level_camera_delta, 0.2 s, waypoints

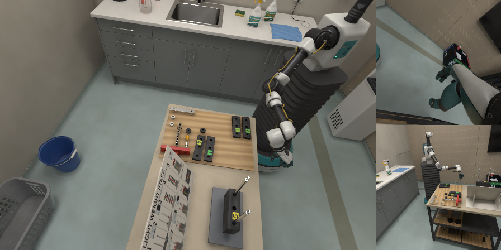R 582 979 493, -3 100 -8, 94 0 -35, 53, tips 15 13 125, 24 81 126, 6 81 125, -10 40 66, -22 39 60. Base. Camera 1048, 6 80 60, 100 -7 0

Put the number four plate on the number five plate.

R499500500500500500499t500500500i500500500m500501500r500500500l501500500 B465514504
